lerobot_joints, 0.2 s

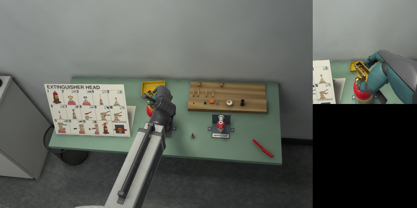R joints 2 84 17 35 -45 6, 674 98 290, 9 62 -78, 98 -18 -3, 45, tips 15 17 122, 24 77 123, 6 77 123, -8 29 70, -17 30 62. Torso joints 708. Base. Camera -91 -357 1557, 48 28 -83, 29 -95 -15
{"j1.pos": 2.1, "j2.pos": 84.5, "j3.pos": 17.3, "j4.pos": 35.4, "j5.pos": -45.0, "j6.pos": 5.6, "grip.pos": 49, "thumb_x.pos": 14.5, "thumb_y.pos": 16.8, "thumb_z.pos": 122.1, "index_x.pos": 23.6, "index_y.pos": 77.0, "index_z.pos": 123.3, "middle_x.pos": 6.4, "middle_y.pos": 77.0, "middle_z.pos": 122.7, "ring_x.pos": -7.9, "ring_y.pos": 29.1, "ring_z.pos": 69.7, "little_x.pos": -17.4, "little_y.pos": 30.5, "little_z.pos": 61.6, "t1.pos": 707.7, "forward.pos": 0.0, "left.pos": 0.0, "turn_left.pos": 0.0}

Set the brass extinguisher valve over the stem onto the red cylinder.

{"j1.pos": 2.1, "j2.pos": 85.0, "j3.pos": 17.0, "j4.pos": 35.1, "j5.pos": -45.4, "j6.pos": 6.0, "grip.pos": 40, "thumb_x.pos": 14.5, "thumb_y.pos": 22.8, "thumb_z.pos": 122.1, "index_x.pos": 23.6, "index_y.pos": 70.0, "index_z.pos": 123.3, "middle_x.pos": 6.4, "middle_y.pos": 73.0, "middle_z.pos": 122.7, "ring_x.pos": -8.9, "ring_y.pos": 31.1, "ring_z.pos": 77.7, "little_x.pos": -17.4, "little_y.pos": 32.5, "little_z.pos": 70.6, "t1.pos": 707.7, "forward.pos": 0.1, "left.pos": 0.0, "turn_left.pos": 0.0}
